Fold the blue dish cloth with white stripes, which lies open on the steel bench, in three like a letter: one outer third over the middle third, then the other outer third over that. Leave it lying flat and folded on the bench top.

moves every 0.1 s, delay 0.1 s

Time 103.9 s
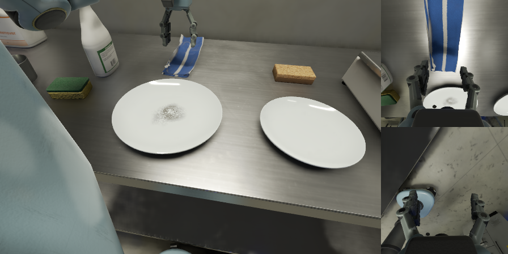C547 R646600205500600500559500419104e575541168 L494557389500600500597500476069e435516337

L500500500
L500503498500500501475
L501509493501500502500
L501516488501500504460
L501523485501499505460
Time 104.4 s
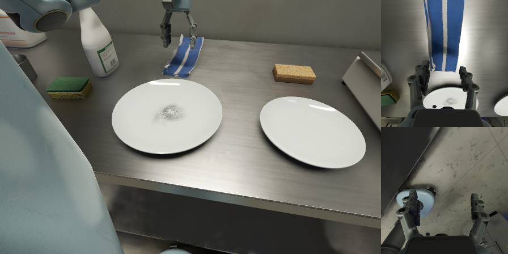C547 R646600205500600500559500419104e575541168 L494558388499600500597501476061e436517336

L500523486501499505500
L500520489501499504500
L500517494501499503500
L500518498
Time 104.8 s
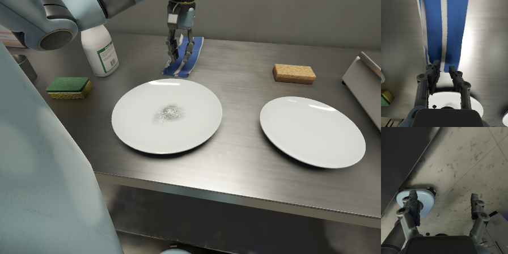C547 R646600205500600500559500419104e575541168 L494567383493600502597507477021e438524332

L500519499
L499517500
L498512500500501499512
L496506500
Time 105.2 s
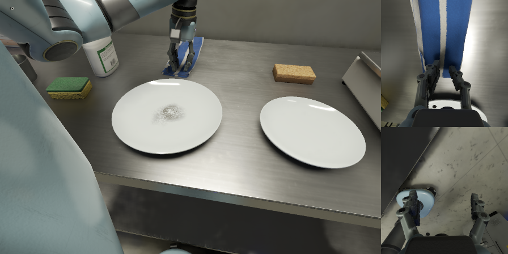C547 R646600205500600500559500419104e575541168 L495574382491600502597509478021e440527329

L494504501500500498522
L492503502499499498500
L492502502499500498512
L491501501
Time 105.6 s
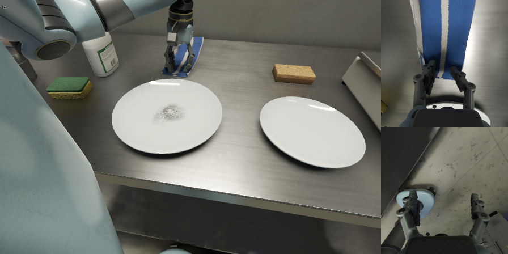C547 R646600205500600500559500419104e575541168 L493575383494600502597506478040e436526329

L493502501499500497500
L494503501499500493500
L495503501499500493500
hold
